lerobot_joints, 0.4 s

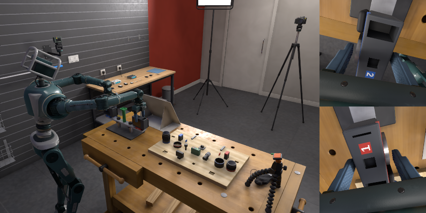R joints 101 47 -106 57 -80 87 -94, 574 -415 168, 1 -1 -100, 97 23 1, 70. L joints 98 -3 -97 65 -80 87 -10, 494 -73 168, 1 0 -100, -97 -23 -1, 70. Torso joints 474. Base. Camera -298 -1753 969, 57 71 -40, 78 -63 -1
{"right_j1.pos": 100.8, "right_j2.pos": 46.7, "right_j3.pos": -106.0, "right_j4.pos": 57.2, "right_j5.pos": -80.1, "right_j6.pos": 86.6, "right_j7.pos": -94.2, "right_grip.pos": 63, "left_j1.pos": 97.9, "left_j2.pos": -2.9, "left_j3.pos": -97.1, "left_j4.pos": 64.6, "left_j5.pos": -80.4, "left_j6.pos": 86.6, "left_j7.pos": -9.8, "left_grip.pos": 63, "t1.pos": 474.5, "forward.pos": 0.0, "left.pos": 0.0, "turn_left.pos": 0.0}

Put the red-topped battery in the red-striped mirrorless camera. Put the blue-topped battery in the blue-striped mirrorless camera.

{"right_j1.pos": 102.3, "right_j2.pos": 46.4, "right_j3.pos": -105.7, "right_j4.pos": 56.7, "right_j5.pos": -80.0, "right_j6.pos": 88.8, "right_j7.pos": -94.5, "right_grip.pos": 63, "left_j1.pos": 99.4, "left_j2.pos": -2.9, "left_j3.pos": -96.1, "left_j4.pos": 64.2, "left_j5.pos": -79.3, "left_j6.pos": 88.4, "left_j7.pos": -10.1, "left_grip.pos": 63, "t1.pos": 474.1, "forward.pos": 0.1, "left.pos": 0.0, "turn_left.pos": 0.0}
